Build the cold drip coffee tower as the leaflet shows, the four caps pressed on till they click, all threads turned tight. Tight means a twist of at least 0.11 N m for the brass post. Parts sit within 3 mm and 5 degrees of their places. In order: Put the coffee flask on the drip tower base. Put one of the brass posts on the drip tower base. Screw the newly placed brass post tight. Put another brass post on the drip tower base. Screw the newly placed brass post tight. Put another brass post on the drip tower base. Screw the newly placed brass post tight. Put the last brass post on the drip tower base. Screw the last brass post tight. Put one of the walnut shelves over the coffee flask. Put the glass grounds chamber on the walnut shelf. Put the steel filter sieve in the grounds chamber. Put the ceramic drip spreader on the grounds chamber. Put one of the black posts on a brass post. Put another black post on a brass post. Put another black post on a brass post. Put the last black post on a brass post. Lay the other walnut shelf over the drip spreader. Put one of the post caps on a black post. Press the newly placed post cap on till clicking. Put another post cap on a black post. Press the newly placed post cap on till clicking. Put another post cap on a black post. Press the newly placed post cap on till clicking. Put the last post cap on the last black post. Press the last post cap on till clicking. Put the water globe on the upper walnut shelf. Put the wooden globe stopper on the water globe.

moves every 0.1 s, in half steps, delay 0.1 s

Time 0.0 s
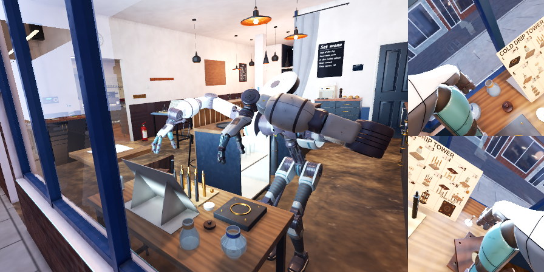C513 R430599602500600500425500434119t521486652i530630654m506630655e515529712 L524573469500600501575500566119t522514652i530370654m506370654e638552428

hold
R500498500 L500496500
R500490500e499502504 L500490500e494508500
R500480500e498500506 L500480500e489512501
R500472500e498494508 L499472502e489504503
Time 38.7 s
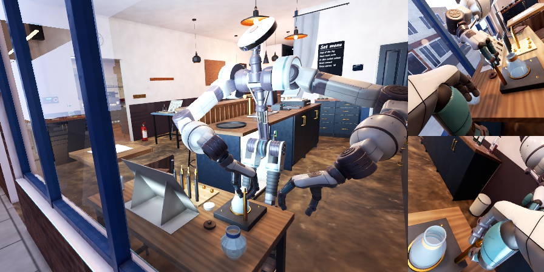C513 R536615460502600500597498476006t522543652i534568654m509570653e466548565 L576612423474597505594526480068t521486653i534398655m509398654e698527473

R506500502497578495500e471542575
R504500501497576497500e489554570
R504500501496572499500
R504500499496570499500
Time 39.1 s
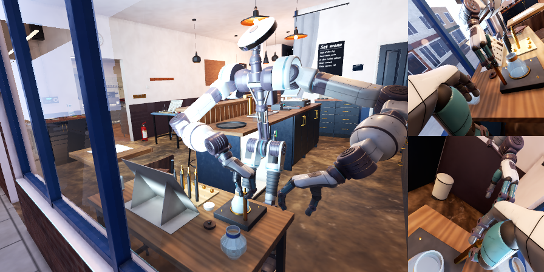C513 R537615460503600498573497432005t522543652i534568654m509570653e462554576 L576612423474597505594526480068t521486653i534398655m509398654e698527473

R504500499498572499500
R504500499498574499500
R505500497498578501500
R505500497498588501500
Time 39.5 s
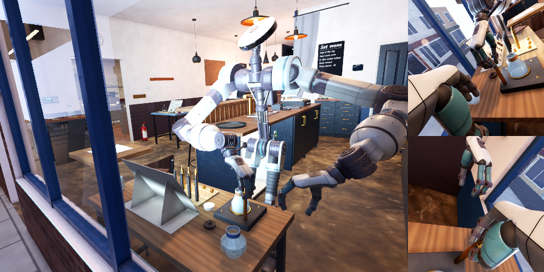C513 R537615460502600497527497404005t522543652i534568654m509570653e465563583 L576613423474597505594526480068t521486653i534398655m509398654e698527473

R503500497498592501500t501513496i499495498m499494497
R503498497498562501500t500504499i500498499m500498499
Rt500499500i500501500m500501500
hold
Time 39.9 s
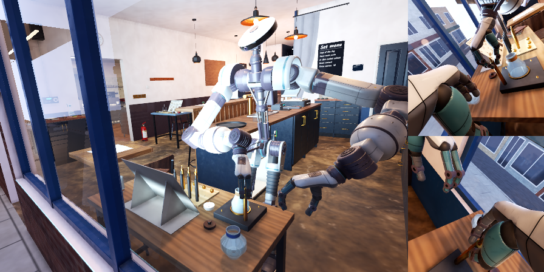C513 R537615460500600496476496403007t521542653i534568653m509571654e478577584 L577613423474597505594526480068t521486653i534398655m509398654e698527473

Rt501500500i500502500m500501500
Rt501500500i500502500m500501500
Rt501498500i500504500m500503500
Rt501497499i500504500m500505499
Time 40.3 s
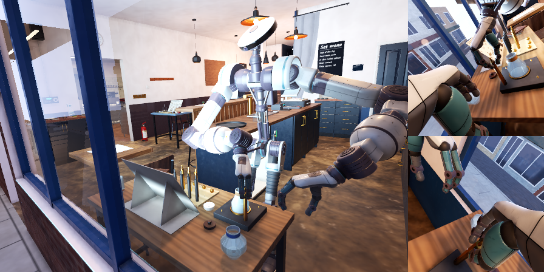C513 R537615460499600496476496403011t521540653i534571653m509572654e479577583 L576613423475597505594526480068t521486653i534398655m509398654e698527473

Rt501497499m500503500
Rt500499500i500503501m500503501
R500500500500494500500i500504501m500502501
R499500502500460500500m500502501
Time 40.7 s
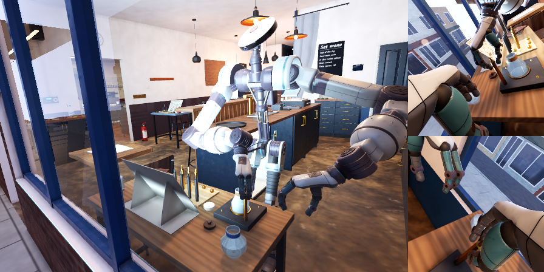C513 R537615460499600496477496403018t522537652i534575654m509577654e479577583 L576613423475597505594526480068t521486653i534398655m509398654e698527473

R497500503500422500500i500503500e425438510
R493498504500412500500m500501500
R491498502501420498500
R496500499501426496500
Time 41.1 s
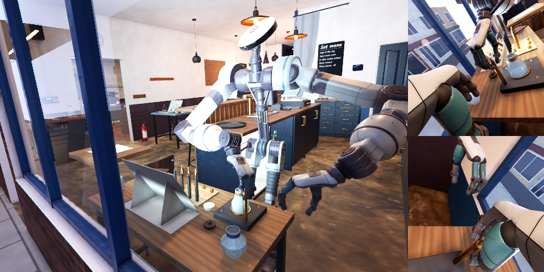C513 R537615461499600496529496404020t522537653i534578654m509578654e467567584 L576612423475597505594526480068t521486653i534398655m509398654e698527473

R497498497501428496500
R499498498501430496500
R499498498503430497500
R499500498503430497500
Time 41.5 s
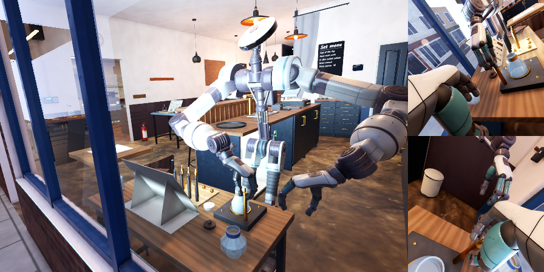C513 R537615460502600496574496433020t522537653i534579654m509578654e461554578 L576613423475597505595526480068t521486653i534398655m509398654e698527473

R497498497502424499500
R499500498502418499500
R502500499502412499500
R503500497502402501500
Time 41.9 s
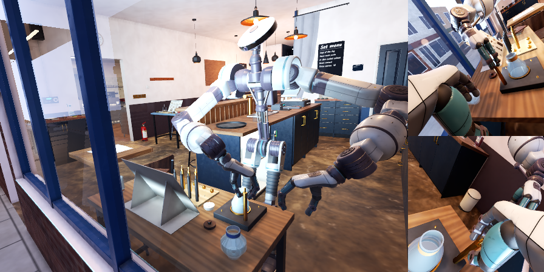C513 R536615460505600498599495485020t522537653i534579654m509578654e467550566 L576613423475597505595526480068t521486653i534398655m509398654e698527473

R501498496502392501500
R503498497503386503500e604446386
R505500497503382503500
R505496497503380505500e611444406
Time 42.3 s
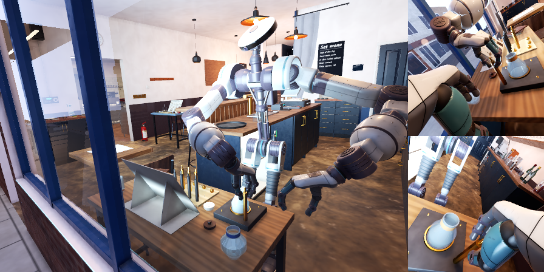C513 R536615460505600501579495562020t522537653i534579654m509578654e484544546 L576613423475597505595526480068t521486653i534398655m509398654e698527473

R506500500503390505500m500499500
R502496499503432505500t500504500i500496500m500495500
R499496502503474505500
Rm500495500
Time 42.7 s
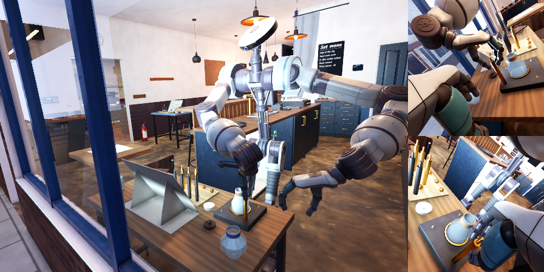C513 R537614460502600504526495596014t522540653i534576654m509575654e502535531 L577613422474597505594526480068t521486653i534398655m509398654e698527473

R498502501t500503500i500496500m500495500
Ri500496500m500495500
Rt500498500i500496500m500499500
Ri500496500m500501499
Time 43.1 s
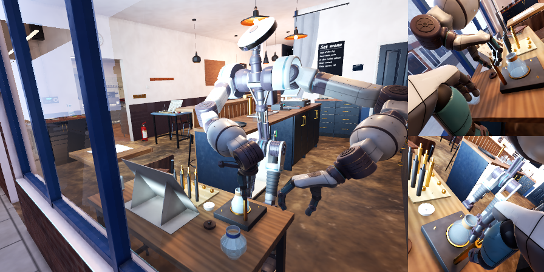C513 R537615460501600505526495597009t522541653i534572654m509571655e502535531 L576613423475597505595526480068t521486653i534398655m509398654e698527473

Rt500504499i499499500m500497499
Rt501510498i499497499m500494498
R501500498t501512497i499496498
Rt501512497i499495498m499494498
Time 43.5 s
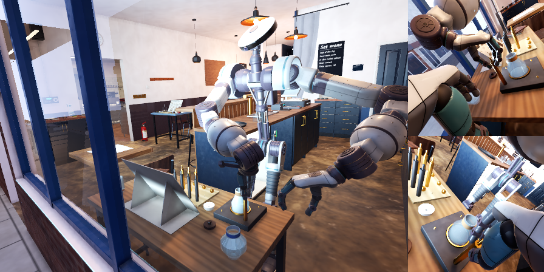C513 R537615460501600505526495597007t522543653i534571655m509570654e503535531 L576613423475597505595526480068t521486653i534398655m509398654e698527473

R500500500500508500500m499494497
R500502500500550500500i499494498m499493497e465514521
R498506501498594499500t501511497
R497506503499614498500t500512496i498492497e402546575
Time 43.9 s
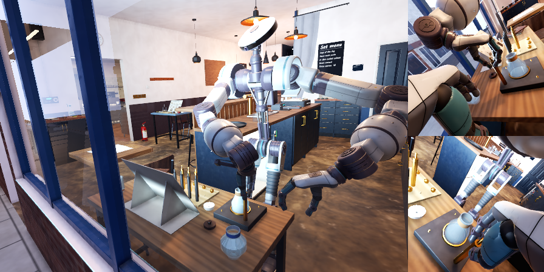C513 R537615459501600504558496581005t522544653i534571654m509567653e495538536 L577613423474597505594526480068t521486653i534398655m509398654e698527473

R497504503499618498500t501514496
R497504503499616498500t501516495i498491497m500495498e393552607
R499504504497614495500t502517495m500494498
R499504504497604495500e417538606
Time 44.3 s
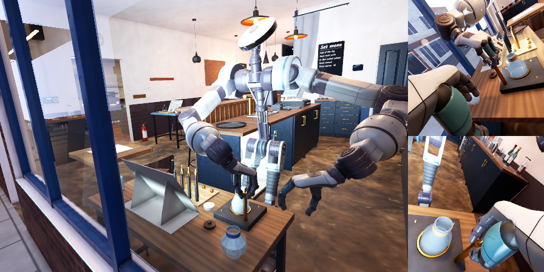C513 R536615460503600501600497508005t521543653i534571654m509567653e474548557 L576613423474597505594526480068t521486653i534398655m509398654e698527473

R499504504497592495500
R501504504497584497500
R503504503497578497500e470536572
R503504503499574498500e493560569
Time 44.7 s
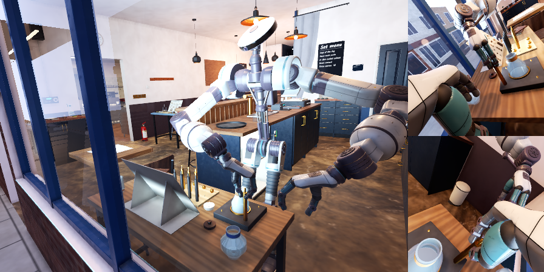C513 R536615460503600499588497452005t521544653i534571654m509568654e464551570 L576613423474597505594526480068t521486653i534398655m509398654e698527473

R503504503498572499500
R503504503498572501500e509550548
R503504503498572501500
R504504501498574501500
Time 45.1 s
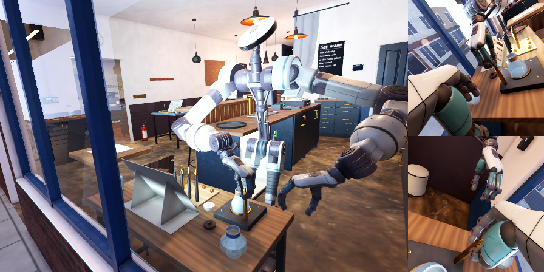C513 R536615460502600497550496413005t521544653i534571654m509567654e464561582 L576612423474597505594526480068t521486653i534398655m509398654e698527473

R506504502498580501500
R506504500498590501500
R504504499499586502500
R504504499499552504500
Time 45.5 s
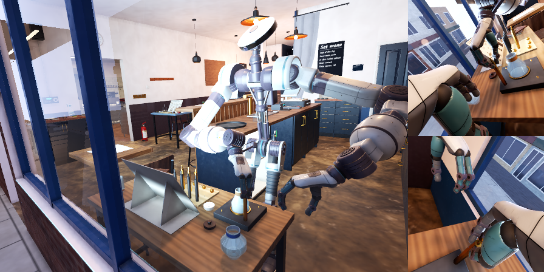C513 R537615461501600496490496401005t521544653i534571654m509567654e475576586 L576613423475597505595526480068t521486653i534398655m509398654e698527473

hold
hold
Rt502515495i498493497
Rt501507498i499497499m500497499
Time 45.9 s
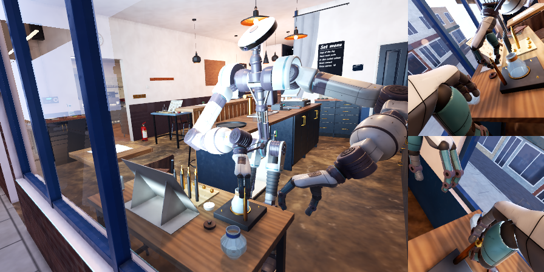C513 R537615461499600495476495403005t521544653i534571654m509567654e482581585 L576612423475597505594526480068t521486653i534398655m509398654e698527473

Rt500499500i501500500m500501500
Ri500501500
Rm500501500
Rt500500499i499501500m500502500
Rt500499500i500502500m500503501
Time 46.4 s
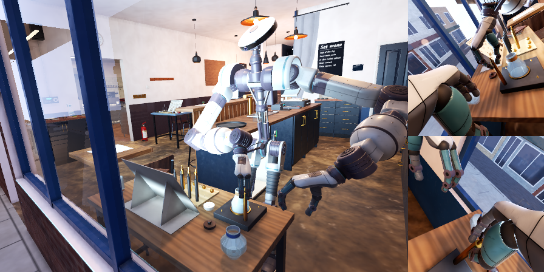C513 R537615460499600495476495403008t521541653i534572654m509568654e482581585 L576613423475597505595526480068t521486653i534398655m509398654e698527473

Rt500495500i500506500m500509501
Rt501494500i500507500m500512500
Ri500504500m500512500
R499500502500498500500t500499500m500504500
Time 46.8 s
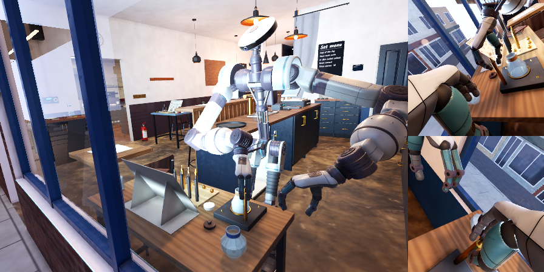C513 R537615460499600495476495403021t521536653i534578654m509578654e482581585 L576613423474597505594526480068t521486653i534398655m509398654e698527473

R499498502500468500500t500502500m500499500e463474504
R498498499500428500500
R494494498501410498500i499500500
R494498498501414496500
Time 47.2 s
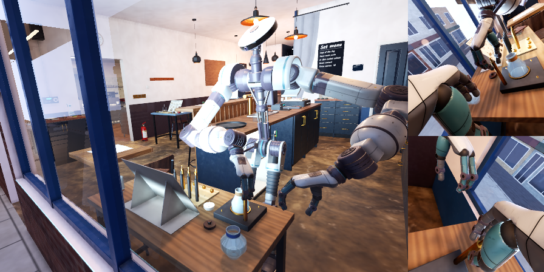C513 R537615461499600495510495401021t521537653i534578654m509579654e475575586 L576612423474597505594526480068t521486653i534398655m509398654e698527473

R496498499501422496500
R497498497501426496500
R497496497501428496500
R499498498501428496500
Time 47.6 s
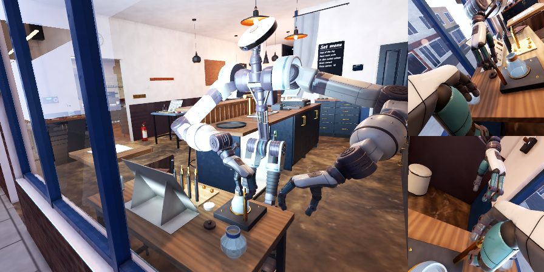C513 R536615460502600496564496423021t521538653i533578654m509579654e463560582 L576613423475597505595526480068t521486653i534398655m509398654e698527473

R499500498501428498500
R499500498502422499500
R501498496502418499500
R502498494502414499500
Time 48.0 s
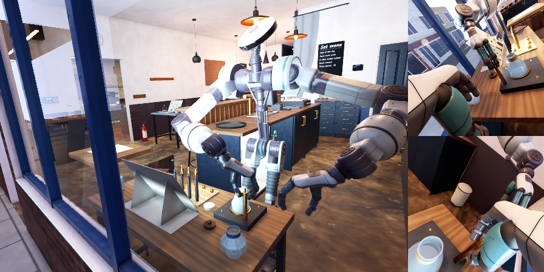C513 R536615460504600498595496469021t521538653i533578654m509579654e466554571 L576613423475597505595526480068t521486653i534398655m509398654e698527473

R503500497504402501500
R503498497504390501500
R504498495502384501500e601442385
R505500497501382502500
